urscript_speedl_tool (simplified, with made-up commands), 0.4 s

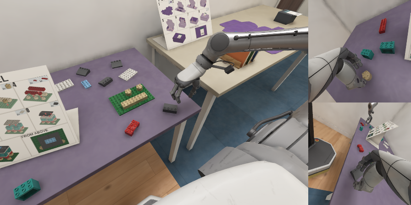R 130 451 425, 1 100 -2, -95 1 -32, 42, tips 14 21 134, 26 80 136, 7 80 136, -11 43 71. L -733 481 -29, 0 100 0, 97 0 -23, 42, tips 14 -22 134, 26 -80 135, 7 -80 135, -11 -43 72. Base. Camera 535, 0 75 66, 100 0 0

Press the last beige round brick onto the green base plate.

right: speedl(in_tool([0.000, 0.000, 0.000, 0.00, 0.00, 0.00]), a=5)
right: rq_move(151)
right: set_thumb([0.000, 0.000, 0.000])
right: set_index([0.000, 0.000, 0.000])
right: set_middle([0.000, 0.000, 0.000])
right: set_ring([0.000, 0.000, 0.000])
left: speedl(in_tool([0.005, 0.004, 0.047, 0.00, 0.01, 0.00]), a=5)
left: rq_move(151)
left: set_thumb([0.000, 0.000, 0.000])
left: set_index([0.000, 0.000, 0.000])
left: set_middle([0.000, 0.000, 0.000])
left: set_ring([0.000, 0.000, 0.000])
set_base([0.000, 0.000, 0.000])
